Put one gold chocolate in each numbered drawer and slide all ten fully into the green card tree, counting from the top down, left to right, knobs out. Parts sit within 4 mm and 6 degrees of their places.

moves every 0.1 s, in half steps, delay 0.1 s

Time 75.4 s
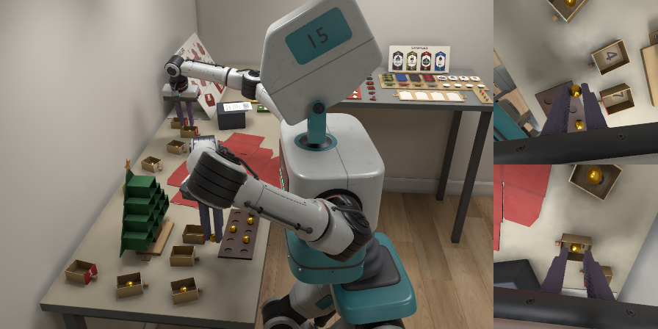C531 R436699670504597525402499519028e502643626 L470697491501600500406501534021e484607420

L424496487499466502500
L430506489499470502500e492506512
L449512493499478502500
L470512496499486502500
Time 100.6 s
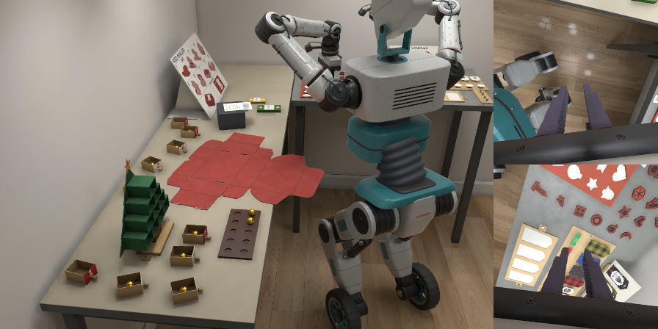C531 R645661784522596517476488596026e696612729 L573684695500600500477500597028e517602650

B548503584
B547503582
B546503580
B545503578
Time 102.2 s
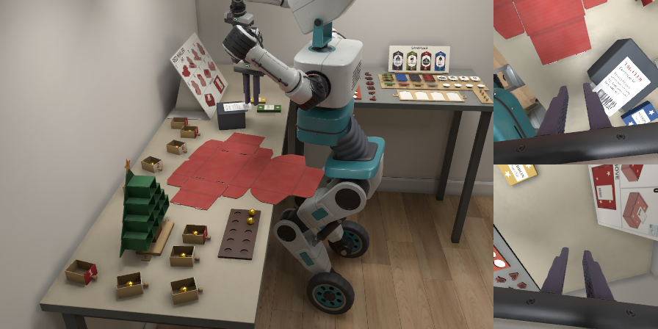C531 R487661796503596528415488551026e559612793 L499684682500600500415500552028e492602609

R502500501 B510500518
R503500503 L501500503 B507500511
B503500505
hold
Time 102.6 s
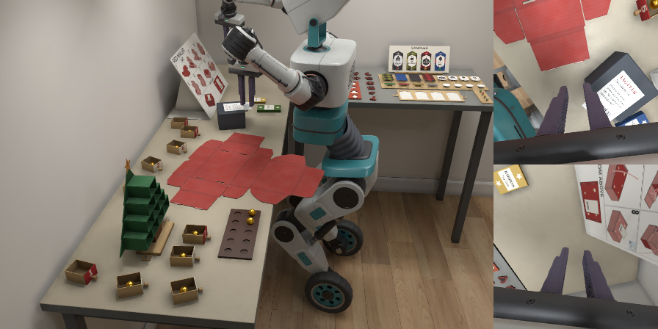C531 R478661793502596528412488547026e548612794 L495684680500600500412500548028e491602606

hold
hold
hold
hold
L504500501501498498500
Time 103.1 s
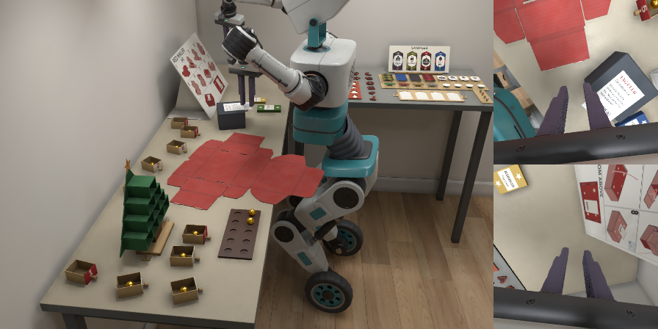C531 R478661793502596528412488547026e548612794 L495684680500600500412500548028e491602606

L509500503504496495500
L516500508505494491500
L526500511507490485500e501502492
L533498515511488480500e502502488
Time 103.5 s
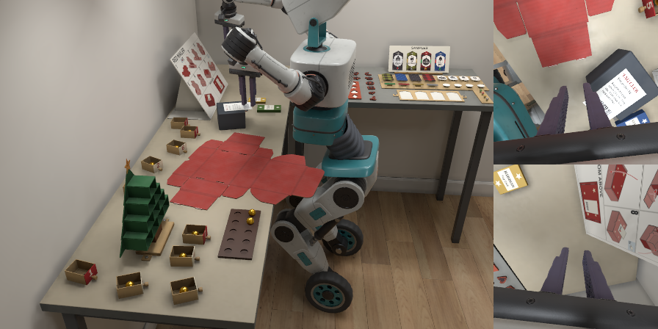C531 R478661793502596528412488547026e548612794 L497684680504600502411502546028e491603605

L540494520512484477500e501506484
L546490526515480473500e499508483
L550484532517476468500e501510479
L553476537519470462500e499512477
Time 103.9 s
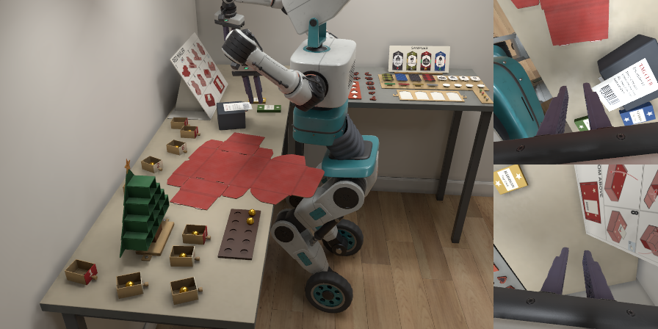C531 R478661793502596528412488547026e548612794 L506683685519597513407514535028e491603602

L551466543520466460500e500514475
L547456548521464456500e499516472
L541444554521460450500e499518470
L529434558522454446500e502518469
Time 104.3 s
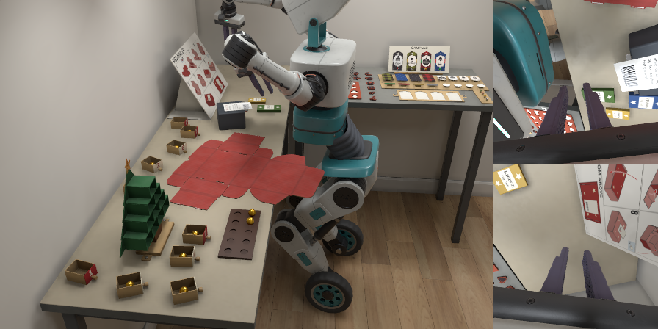C531 R478661793502596528412488547026e548612794 L517676694541585534409538516028e491606597

L511424561521448444500e503520465
L494414561520446441500e503522465
L474410559519442437500e504526463
L450408553519440432500e505528461
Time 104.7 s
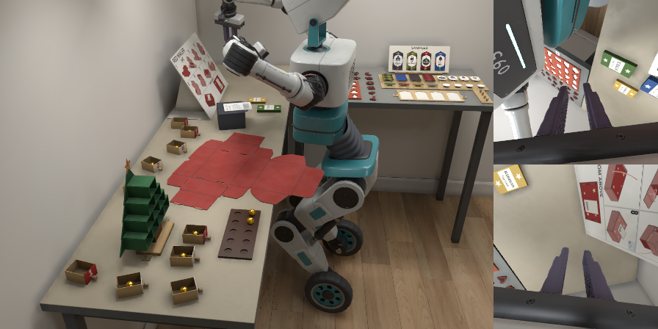C531 R478661793502596528412488547026e548612794 L520660707552557564431572493028e492610590

L425412542515438429500e507528460
L401422530512434426500e510530459
L382438517512432422500e512530460
L369460500509432418500e511532461
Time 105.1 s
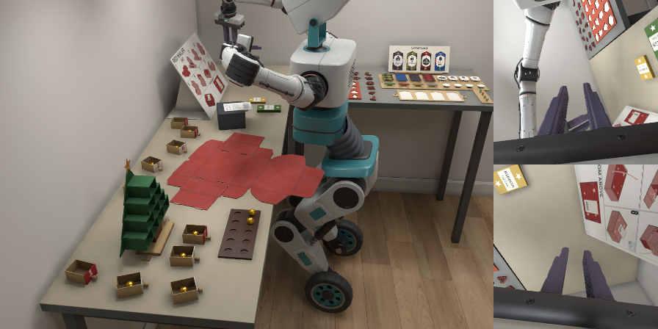C531 R478661793502596528412488547026e548612794 L504641717535523591484597481028e494616582

L359478480507436416500e514536458
L358472452515442418500e522548448
L357472441518444428500e524542453
L357488449506442439500
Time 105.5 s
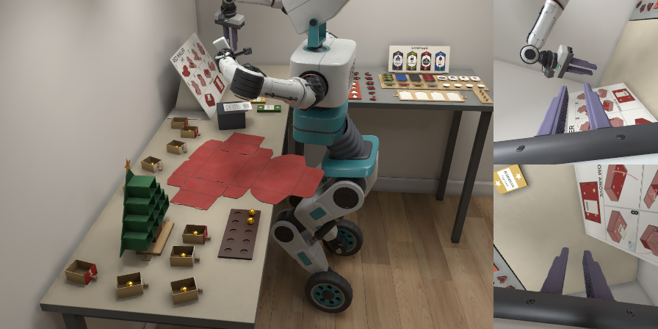C531 R478661793502596528412488547026e548612794 L475633712497505600550587497028e497624573

L364510458494440443500
L380524455491442444500e493506502
L397538442491444444500e492506504
L419546435489448444500e494502504
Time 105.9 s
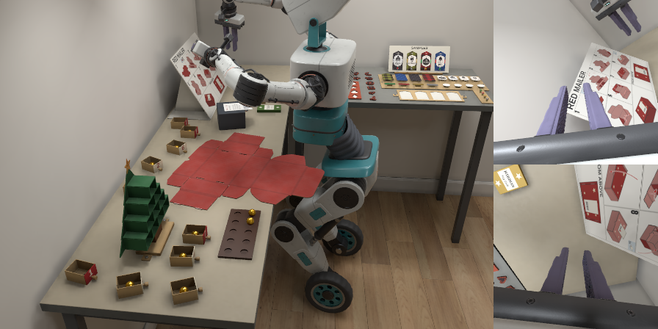C531 R478661793502596528412488547026e548612794 L445635702458515589578557527028e499626570

L437546430489450444500e496496505
L453538427489454450500e496494507
L468528426489456456500e495494509
L481524426488458460500e492494510
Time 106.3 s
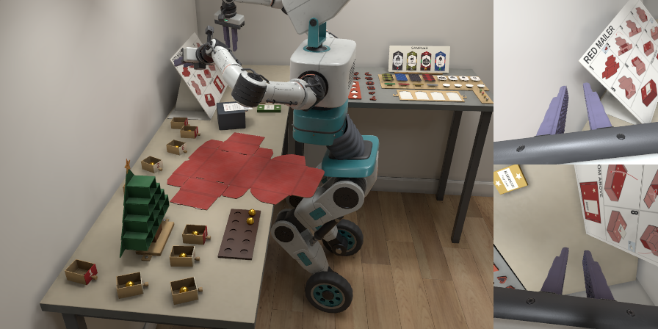C531 R478661793502596528412488547026e548612794 L431644687440542568580526554028e498626571

L495522429488460460500e492494510
L507522430488464460500e492494510
L519520432489468463500e496496507
L527516437489470465500e492496510
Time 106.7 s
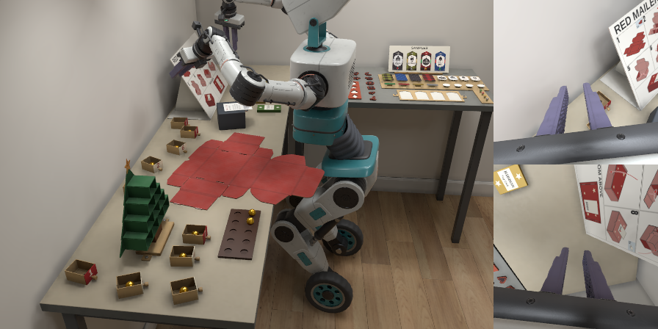C531 R478661793502596528412488547026e548612794 L429649671440566545566508575028e496625573

L535514440488472466500e493496508
L539510446487476468500e492496510
L541506448489480471500e496496507
L541504453490482473500e499496504
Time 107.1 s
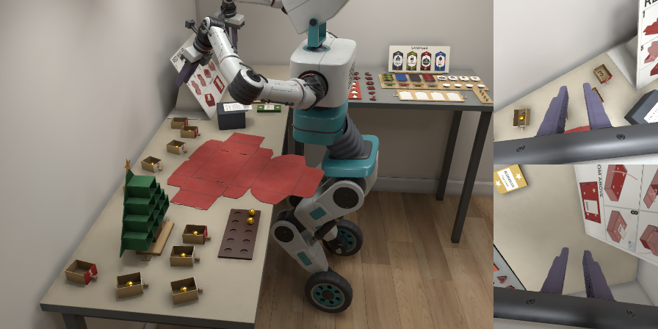C531 R478661793502596528412488547026e548612794 L437652658451583528550500587028e495625574

L540500457489484475500e496496507
L539498460489486477500e493498508
L535498465489488482500e496498507
L531498470492492485500e496500505
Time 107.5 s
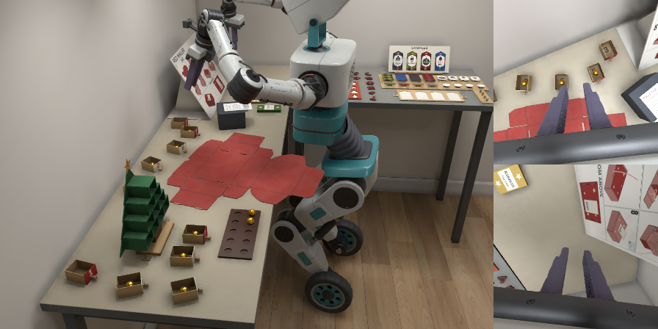C531 R478661793502596528412488547026e548612794 L446652648465592517538498592028e495624575

L527496475494494487500
L520496479493494489500
L515496486494496492500
L510498491497498495500
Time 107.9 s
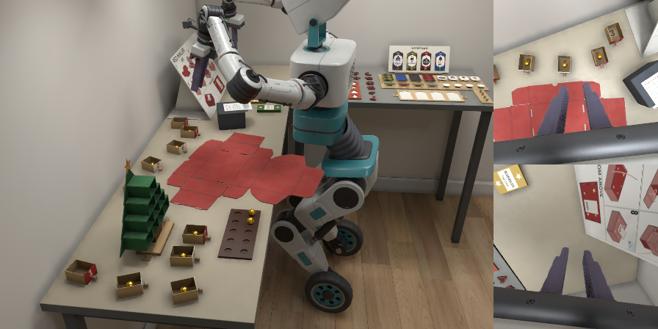C531 R478661793502596528412488547026e548612794 L451651642473596510533500594028e494624575

hold
L501500498
hold
hold
L497508491501494498503
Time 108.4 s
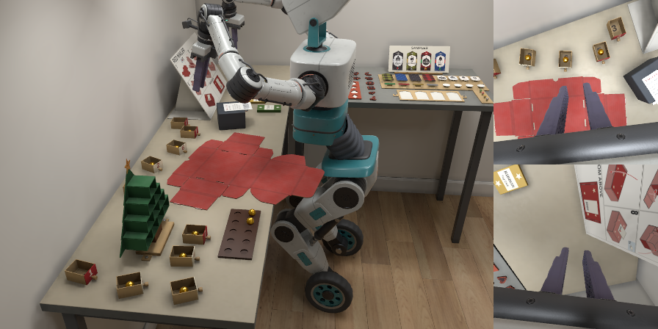C531 R478661793502596528412488547026e548612794 L453651641475597509532500595028e495624575

L495518477501488496500
L494534454504478493500
L497550434505470491500
L501564416506462489500
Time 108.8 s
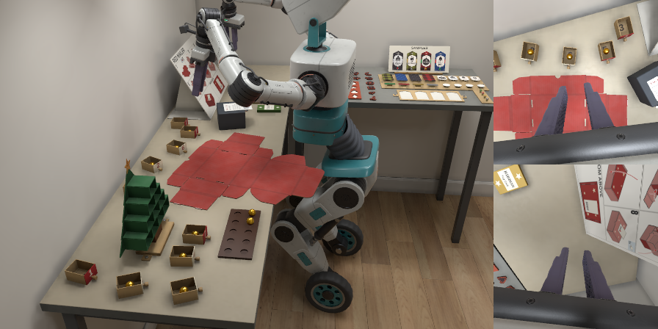C531 R478661793502596528412488547026e548612794 L452655636477597508523497597031e496627572

L506572407506458487500
L507574403509456486500
L512572403509456486500
L518568403507454485500
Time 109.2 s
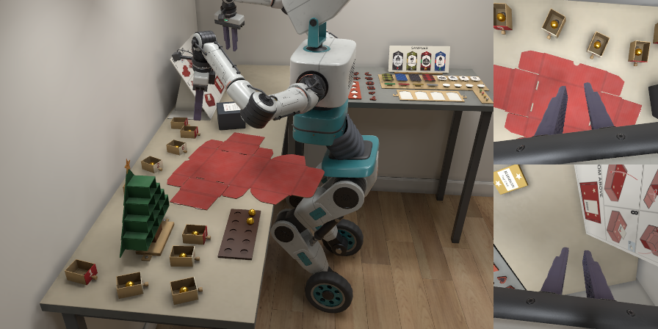C531 R478661793502596528412488547026e548612794 L453670616484598508492491599031e506640560

L525562401507454485500
L533556397506456487500
L542548396506456487500
L551538399507454485500
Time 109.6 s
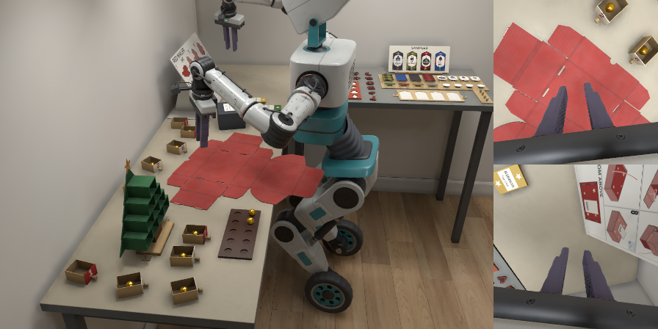C531 R478661793502596528412488547026e548612794 L458684594491599510458487590031e521651552

L557532401507454485500
L563528401507456485500
L567522400507456485500e579506491
L567520402507456485500e583476492
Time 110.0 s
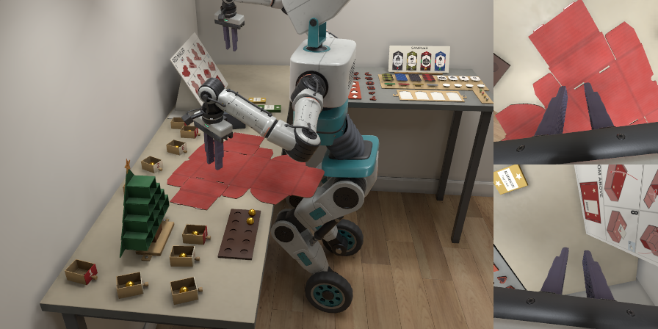C531 R478661793502596528412488547026e548612794 L471691572497599514429488569031e537660548

L567520402506456487500e583464497
Re498500499 L564520403506456487500e573452502
Re498498499 L562520403506458487500e561438506
L558518410504462487500e546436509
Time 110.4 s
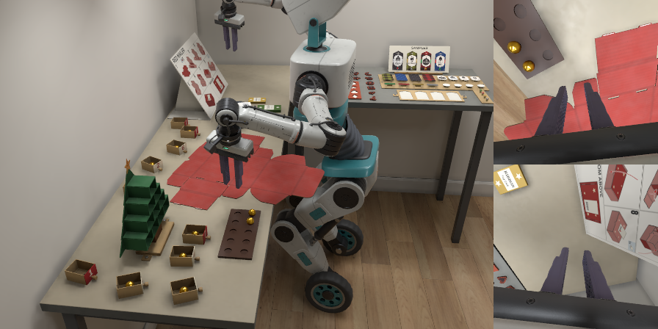C531 R478661793502596528412488547026e548612794 L485696551502598521409493541031e555653548

L551514424504466489500e528442510
L535512446503476492500e514452509
L522508467501486496500e506466506
L510502484e501484503
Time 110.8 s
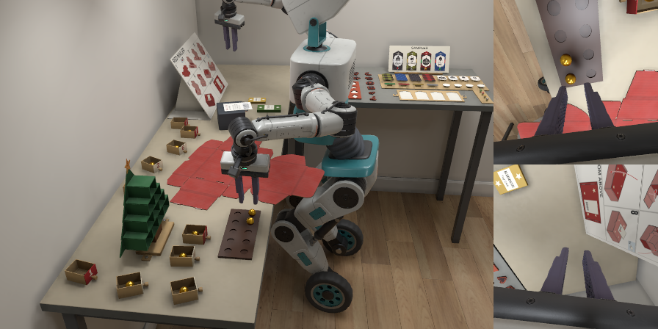C531 R478661793502596528412488547026e548612794 L496699535504597526401499517031e561641549

Le500496500
L500502500
hold
L500502500
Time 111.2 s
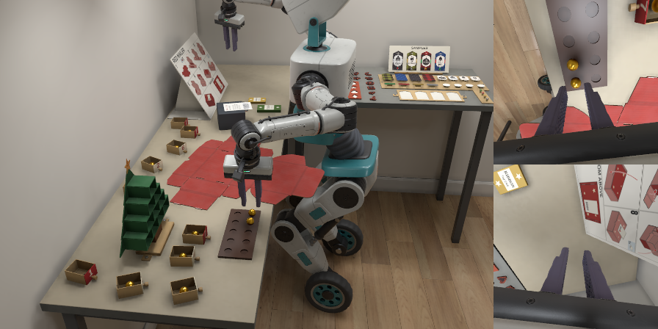C531 R478661793502596528412488547026e548612794 L497700533504597526401500515031e562639550

L499508502
L500520506
L501534511
L502542513500498500500
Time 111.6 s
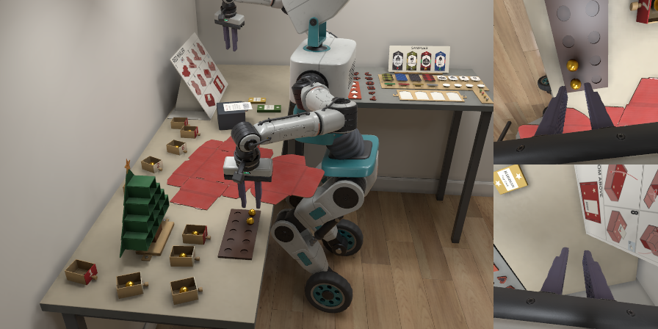C531 R478661793502596528412488547026e548612794 L497702533504597526401500515031e562639550

L502536511
L502524507
L501514503
hold
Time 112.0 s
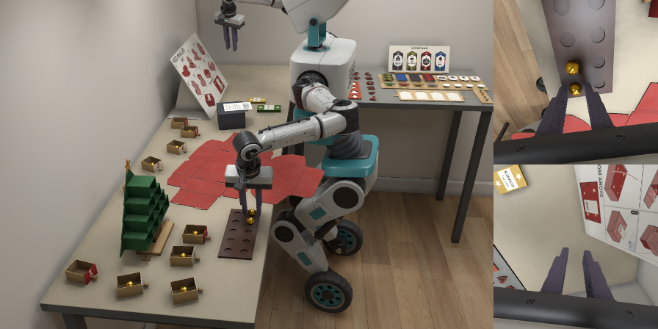C531 R478661793502596528412488547026e548612794 L498709535504597526401500514031e564640550

hold
L500500500500500500497
hold
hold
L498500499500500500496
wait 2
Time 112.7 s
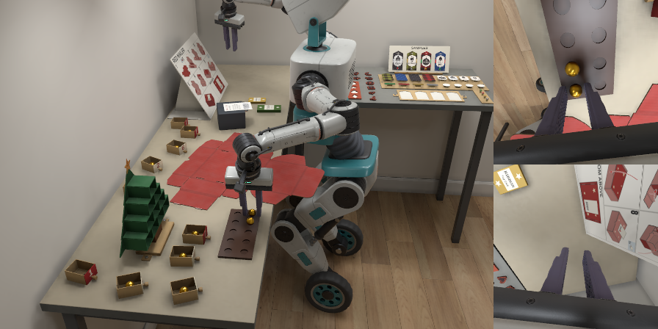C531 R478661793502596528412488547026e548612794 L498710535504597526401500514031e564640550

hold
L502500501500500500497
hold
L500500500500500500497
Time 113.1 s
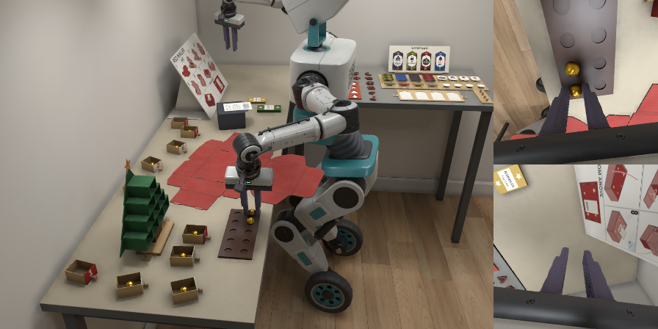C531 R478661793502596528412488547026e548612794 L498710535504597526401500514024e564640550

hold
hold
L500498500
L499486497
L497476497
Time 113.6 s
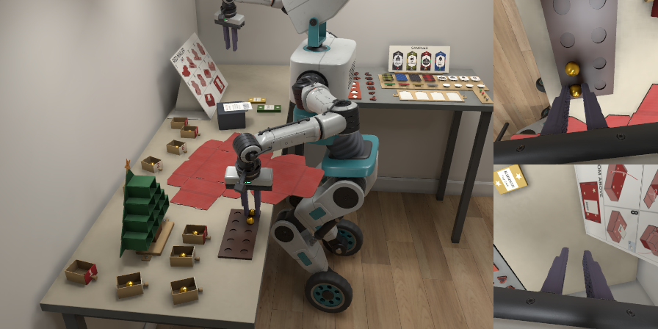C531 R478661793502596528412488547026e548612794 L498710535504597526401500514021e564640550

L492474512
L484476535
L472480564
L462484586
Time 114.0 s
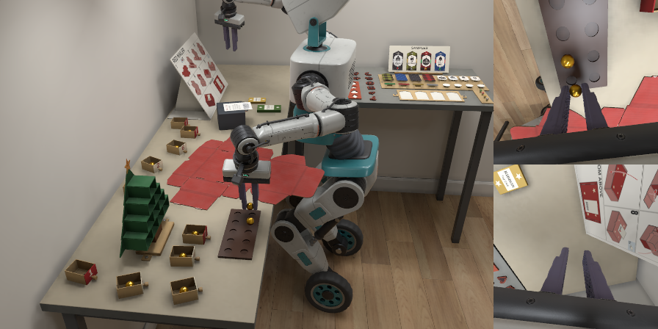C531 R478661793502596528412488547026e548612794 L496705538504597526401500514021e563639550

L458488598
L458490600
L457492602
L457492602e456512493
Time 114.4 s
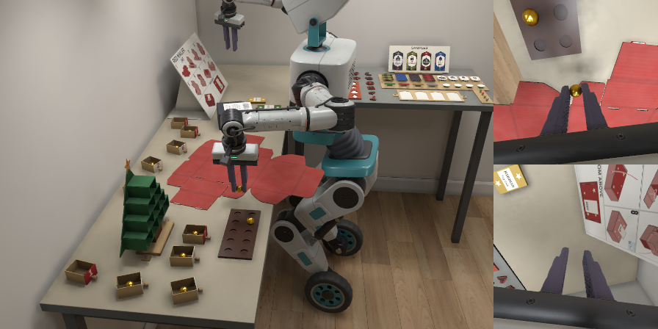C531 R478661793502596528412488547026e548612794 L487702559504597525401500514021e559638549

L460492600
L458492600
L458490600
L456490599
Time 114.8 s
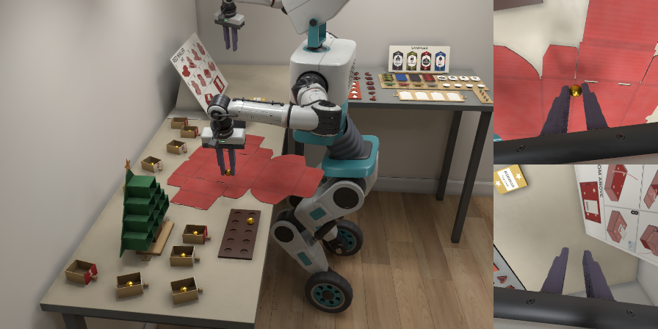C531 R478661793502596528412488547026e548612794 L478700581504597525401500514021e549640548

L455488597
L454488598
L454486598
L453484596
